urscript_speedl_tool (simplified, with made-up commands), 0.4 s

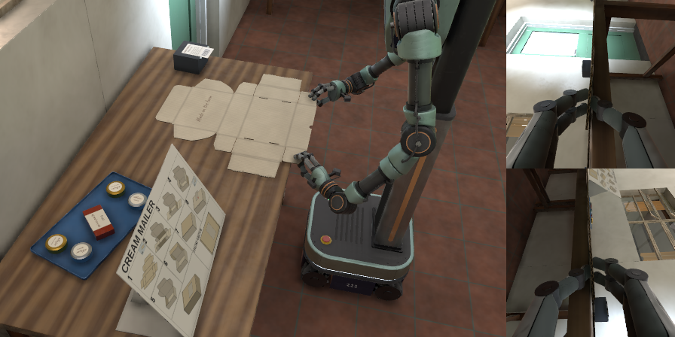R 296 1162 1597, -85 0 -53, 0 -100 0, 0, tips 0 -5 145, 12 9 146, -12 9 146. L 217 1160 1243, -53 0 85, 0 100 0, 0, tips 0 5 145, 12 -8 146, -12 -9 146. Base. Camera 1944, 3 70 72, 100 -5 0

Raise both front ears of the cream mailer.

right: speedl(in_tool([-0.014, 0.039, -0.009, 0.50, 0.01, 0.49]), a=5)
right: rq_move(254)
right: set_thumb([0.000, 0.000, 0.000])
right: set_index([0.000, 0.000, 0.000])
right: set_middle([0.000, 0.000, 0.000])
left: speedl(in_tool([0.008, -0.034, 0.016, -0.51, 0.00, -0.52]), a=5)
left: rq_move(255)
left: set_thumb([0.000, 0.000, 0.000])
left: set_index([0.000, 0.000, 0.000])
left: set_middle([0.000, 0.000, 0.000])
set_base([0.000, 0.000, 0.000])
